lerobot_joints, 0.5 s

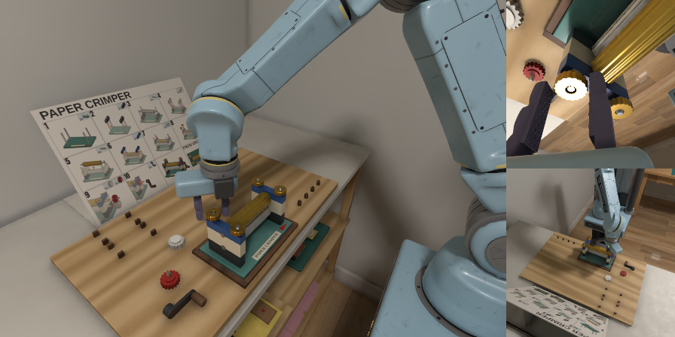R joints 1 30 32 110 -35 54 -113, 488 185 936, 0 0 -100, -63 -78 0, 37. Torso joints 478. Camera 207 479 1277, 50 -69 -52, -81 -59 2
{"j1.pos": 0.5, "j2.pos": 29.6, "j3.pos": 32.0, "j4.pos": 110.0, "j5.pos": -35.5, "j6.pos": 53.9, "j7.pos": -112.5, "grip.pos": 51, "t1.pos": 477.6}

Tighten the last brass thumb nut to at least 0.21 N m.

{"j1.pos": 7.5, "j2.pos": 33.8, "j3.pos": 42.0, "j4.pos": 107.3, "j5.pos": -44.8, "j6.pos": 58.3, "j7.pos": -160.3, "grip.pos": 43, "t1.pos": 477.2}
